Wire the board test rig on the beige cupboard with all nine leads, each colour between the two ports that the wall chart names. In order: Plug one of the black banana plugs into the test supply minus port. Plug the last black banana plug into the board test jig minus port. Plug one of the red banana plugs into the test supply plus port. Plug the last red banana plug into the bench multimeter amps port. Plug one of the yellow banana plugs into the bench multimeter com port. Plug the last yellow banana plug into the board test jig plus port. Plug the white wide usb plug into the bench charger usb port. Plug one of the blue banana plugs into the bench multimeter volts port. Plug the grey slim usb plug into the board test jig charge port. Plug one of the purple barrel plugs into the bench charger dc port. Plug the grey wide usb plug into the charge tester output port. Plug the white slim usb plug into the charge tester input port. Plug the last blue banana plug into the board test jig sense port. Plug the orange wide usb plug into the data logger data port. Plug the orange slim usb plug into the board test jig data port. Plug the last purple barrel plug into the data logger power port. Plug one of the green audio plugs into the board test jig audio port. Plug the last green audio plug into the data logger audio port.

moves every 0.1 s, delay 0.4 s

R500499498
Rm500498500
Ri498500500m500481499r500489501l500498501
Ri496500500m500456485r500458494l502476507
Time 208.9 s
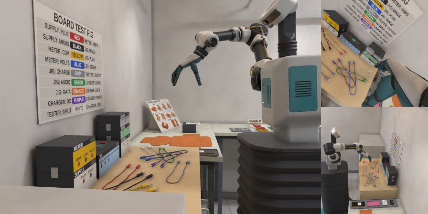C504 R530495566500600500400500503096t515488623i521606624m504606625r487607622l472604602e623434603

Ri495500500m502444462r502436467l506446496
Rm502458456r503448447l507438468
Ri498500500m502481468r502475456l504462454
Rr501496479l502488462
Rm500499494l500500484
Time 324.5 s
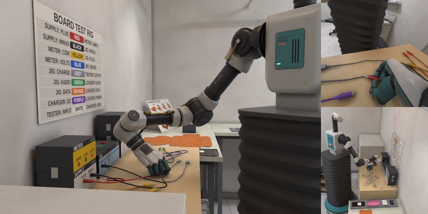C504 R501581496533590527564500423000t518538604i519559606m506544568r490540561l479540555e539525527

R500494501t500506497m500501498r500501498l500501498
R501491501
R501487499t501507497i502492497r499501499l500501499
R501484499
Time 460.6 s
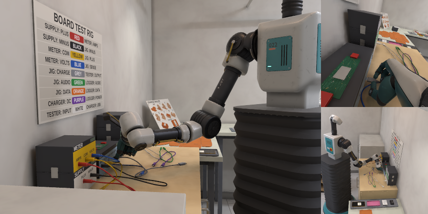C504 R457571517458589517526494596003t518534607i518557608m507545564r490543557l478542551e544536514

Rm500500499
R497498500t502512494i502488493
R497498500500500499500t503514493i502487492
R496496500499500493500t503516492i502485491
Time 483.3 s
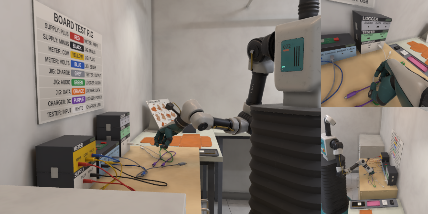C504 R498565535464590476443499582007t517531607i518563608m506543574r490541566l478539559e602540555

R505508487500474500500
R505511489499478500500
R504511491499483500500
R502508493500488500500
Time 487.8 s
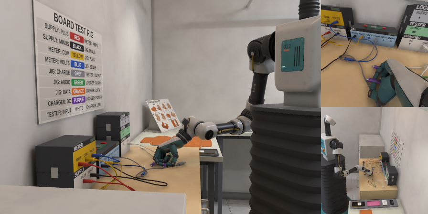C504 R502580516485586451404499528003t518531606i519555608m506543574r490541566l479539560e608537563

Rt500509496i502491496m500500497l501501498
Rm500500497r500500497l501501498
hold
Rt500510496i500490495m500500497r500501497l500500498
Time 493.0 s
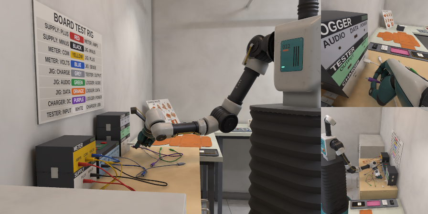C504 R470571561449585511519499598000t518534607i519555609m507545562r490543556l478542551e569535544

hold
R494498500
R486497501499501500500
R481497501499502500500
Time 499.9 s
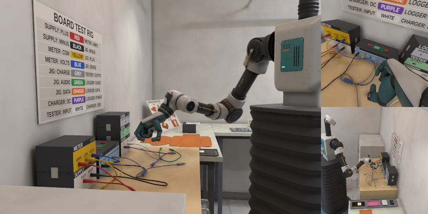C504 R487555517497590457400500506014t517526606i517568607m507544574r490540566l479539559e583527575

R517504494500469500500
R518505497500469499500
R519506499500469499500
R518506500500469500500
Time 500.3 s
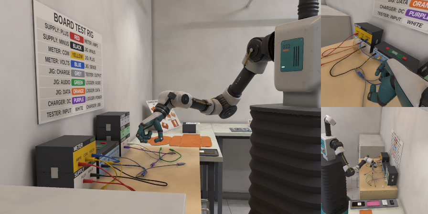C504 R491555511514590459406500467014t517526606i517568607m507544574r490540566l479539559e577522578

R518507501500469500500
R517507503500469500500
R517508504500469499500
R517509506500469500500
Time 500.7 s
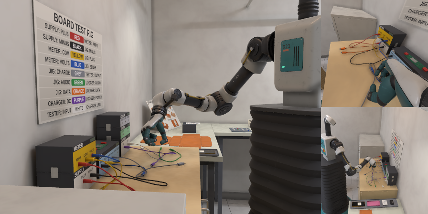C504 R498557510529590468426500433014t517526606i517568607m507544574r490540566l479539559e572519579

R517510508500469500500
R518512512501469500500
R520514515501470500500
R520515517501472500500
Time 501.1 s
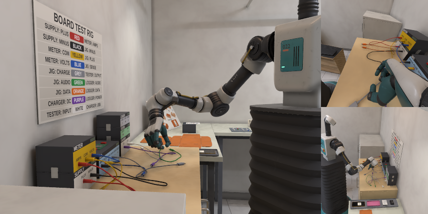C504 R505561511540590482459500409014t517526606i517568607m507544574r490540566l479539559e567521574

R518515516501475500500
R514511512500480500500
R509506508500486500500
R505502504
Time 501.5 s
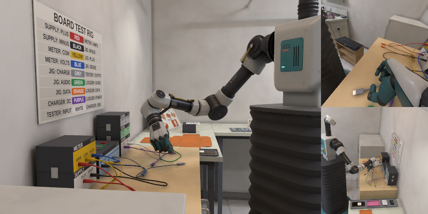C504 R512566516544590498497500400014t517526606i517568607m507544574r490540566l479539559e564524566

hold
hold
hold
hold
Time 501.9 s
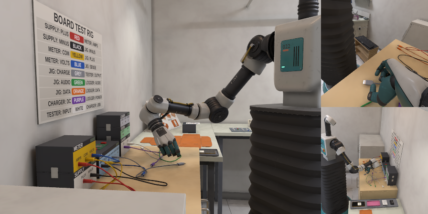C504 R517571522542590510524500403014t517526606i517568607m507544574r490540566l479539559e564526561

hold
R502499500
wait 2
R501498499
hold
R501500499500499500500
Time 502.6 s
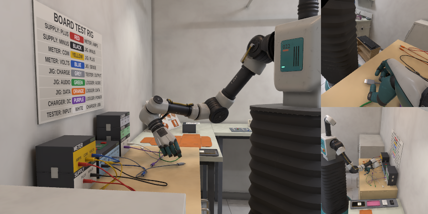C504 R517571522542590511526500403014t517526606i517568607m507544574r490540566l479539559e564526561

R502507497500498500500
R503516494500497500500
R503521493
R503520495501498500500
R503515498
R503511499
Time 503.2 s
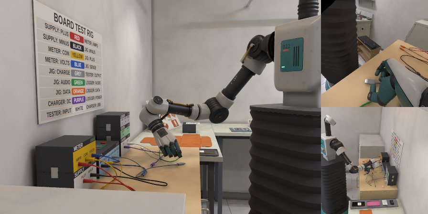C504 R518572522542590512527500404014t517526606i517568607m507544574r490540566l479539559e564527560

R502505500
hold
Ri500500501
hold
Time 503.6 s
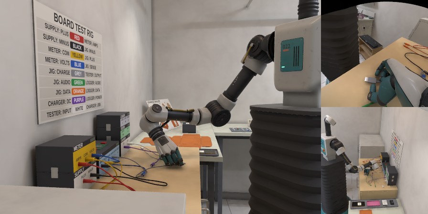C504 R519580521542590513530500405014t517526606i517568607m507544574r490540566l479539559e564530554

hold
Rt500504501i500496501
hold
Ri500496500
Rt499503500i500495500
R502503500
Rt499498500i500496500
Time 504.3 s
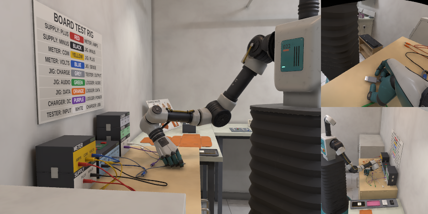C504 R518580521542590513530500405014t518527606i518567607m507544574r490540566l479539559e564530554

Ri500496501
hold
Rt499498501i500496501
Ri500496501
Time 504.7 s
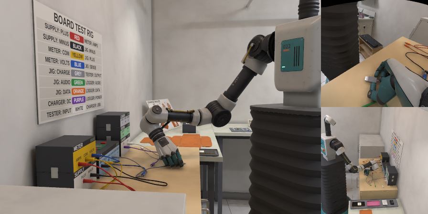C504 R519580521542590513530500405007t518530606i518562607m507544574r490540566l479539559e564530554

Ri500498501
Rt499503499i500498499m500500499
Rt500507498i501495497m500500497r500500497l500500498
Rt500510497i502492496
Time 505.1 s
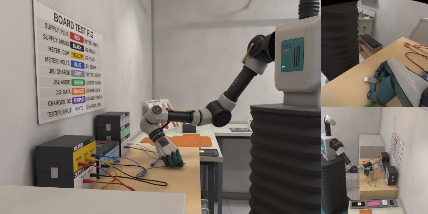C504 R519580520542590513530500405008t518528606i518558607m507544574r490540566l479539559e565530554

R502502501500500500500m500500497r500500497l501500497
Rm500500497r500500497l501501497
Rm500500497r500500497
Rt499508496i501489495m500500497r500500497l500500498
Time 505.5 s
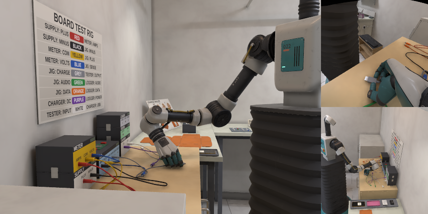C504 R519581520542590513530500405006t519530606i519558607m507544572r490540564l479539558e565530554

Rm500500497r500500497l500500498
hold
R503499500t499508496m500500497r500501497l500501498
R503495500
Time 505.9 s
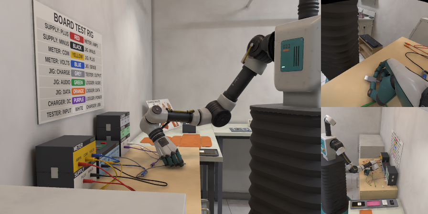C504 R518581521541590513530500405004t520532606i520559608m507544568r490540561l479540555e564530554

R503491500m500500497l500501498
R502487499i501490495m500501498r499501499
R501484499t499504498i500492497l500501499
R500482499500501500500i500493497r499501499
R497482496500507500500t499503498r500501500
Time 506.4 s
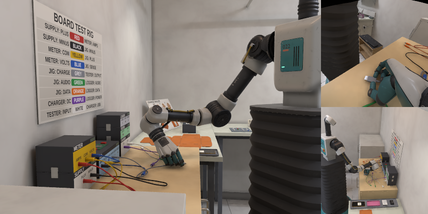C504 R519580521542590513530500405004t519532607i520559608m507544565r491541557l479540552e565530554

R493481493500515500500
R486475486500523500500
R480468481500528500500
R479467481499530500500
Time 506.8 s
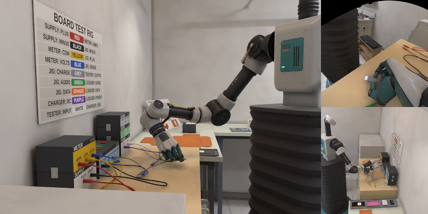C504 R519574521542590513529500404005t519532607i519559609m507545563r490542556l478541551e565529557

R482472485499531500500t499504497
R485478490500532501500t499505497i501491496r500501499
R486482493501532502500t499506496i501490495
R487484496501532503500t500507496i501489494
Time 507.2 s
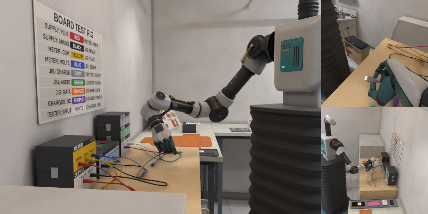C504 R513565515544590500500501400005t519532607i519559609m507545563r490542557l478542551e564525563

R488485497502531504500t500508495i502488493
R488486497504531506500t500509495
R489487497505530507500
R490488498506530507500
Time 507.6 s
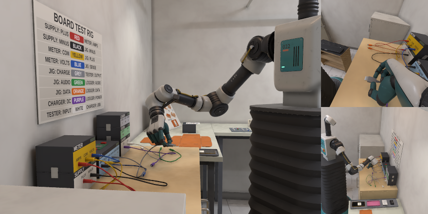C504 R506557511539591484460501409005t518532607i518559609m507545563r490543556l478542551e567520574

R491489498507530506500
R491490499508531505500
R490491499508531504500
R490490500507532503500
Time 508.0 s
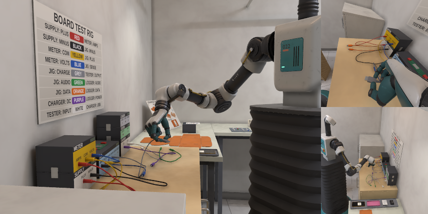C504 R501553510524594476427501431005t518532607i518559609m507545563r490543556l478542551e573517582

R490490500506532502500
R491490501504532500500
R491490503502532499500
R491488505500532499500
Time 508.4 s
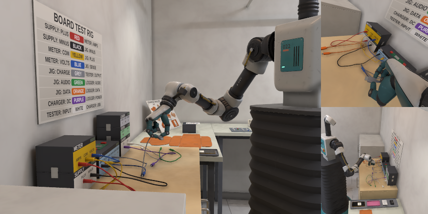C504 R497549510508597478406500465005t518532607i518559609m507545563r490543556l478542551e579526574

R491487508498532500500
R493487510495531501500
R495488512493530502500
R498488514492530504500
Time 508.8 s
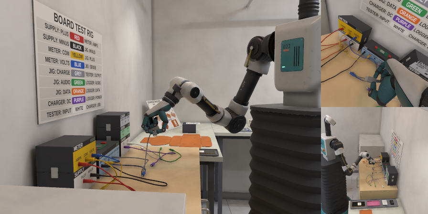C504 R493545511499598480400500506005t518532607i518559609m507545563r490543556l478542551e581537553

R499488515492530505500t500506497i502490495
R501489516493530506500t499503498i501493496
R502490517493530506500t499504497i501492495
R504491518494530507500t499503498i500493496
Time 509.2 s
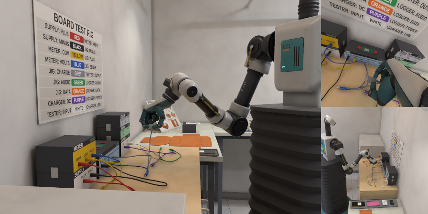C504 R489541515488596475410500545005t518532607i518559609m507545563r490543556l478542551e579539543

R504490518495530507500t500504497i502492495
R504490520496530508500t500505497i502491495
R503489522496530510500t500504497
R504492529496529512500t499503498i500493496
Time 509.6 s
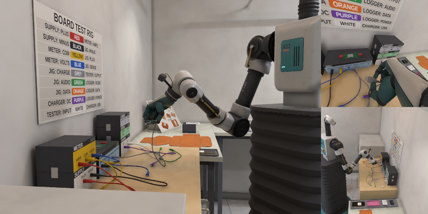C504 R489537522470592474434500575005t518532607i518559609m507545563r490543556l478542551e580540540

R504494534497529513500t499504497i501492495
R504499537498528513500t499503498i501493496
R502505537500528512500
R498516541500522508500
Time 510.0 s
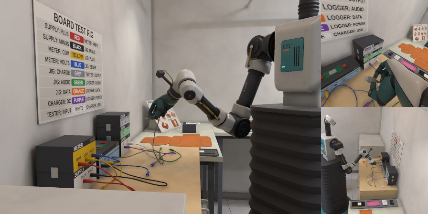C504 R489533530451585483468500595005t518532607i519559609m507545563r490543556l478542551e581541537

R492525543500515502500r500500501
R480533536499507491500
R468536524498504482500t500504498i502492496
R461534510498503480500t500505497i502491495
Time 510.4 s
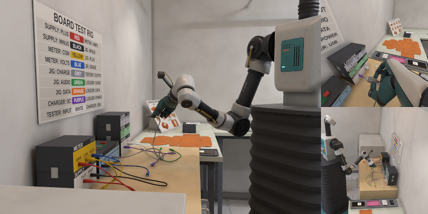C504 R490534545435576503504500600005t518532607i518559609m507545563r490543556l478542551e582540544

R461531501498504482500t500506497i502490495r500500499
R470523497499505489500t500507496i502490494
R479515496500506495500t500508496i502489494
R490507498501504499500t500509495i502488493
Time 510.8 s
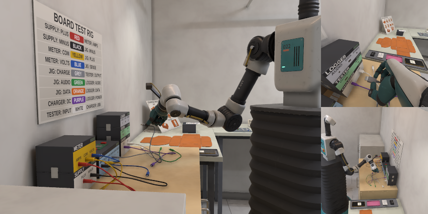C504 R481547558446584508514500599005t518532607i518559609m507545563r490543557l478542551e577535555

Rt500507496i501489494
Rt499504497i499492496
R501497499500500500500t499503498i499493497
R501498499
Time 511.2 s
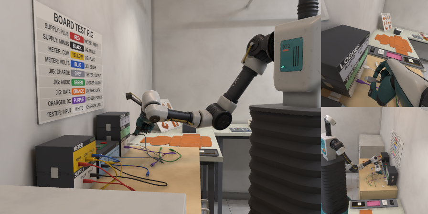C504 R470556558458590510521499598005t518532607i520558609m507545563r490543556l478542551e563532544

Ri502493496
hold
hold
R494497501502501500500
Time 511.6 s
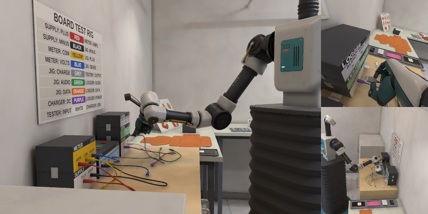C504 R470556558458590511522499598005t518532607i518558609m507545563r490543556l478542551e562531543

R487496502504501500500
R482496502504501499500
R484497501504501499500
R491497500
